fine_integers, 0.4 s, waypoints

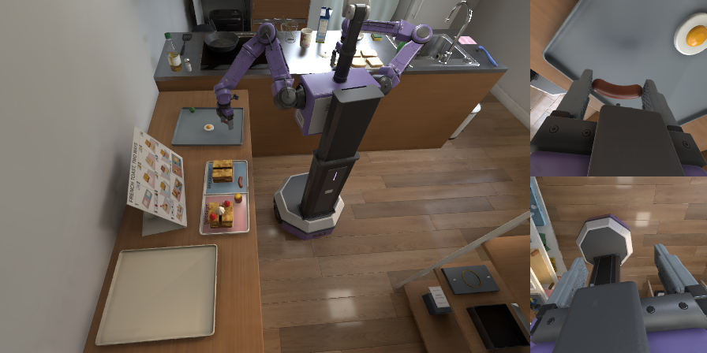R 378 -191 278, 0 0 -100, 0 -100 0, 94. L 240 519 81, 0 -1 -100, 91 41 0, 69. Base. Camera -865 604 1044, 57 -17 -80, -25 -97 2
37848,-19074,27818,-31413,-24,-9,9400,23979,51945,8068,17067,26302,-69,6938,0,0,0

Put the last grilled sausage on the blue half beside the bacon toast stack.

37854,-19090,27823,-31414,-24,-16,9400,18302,54969,8498,9401,29963,-47,6774,0,-3,5
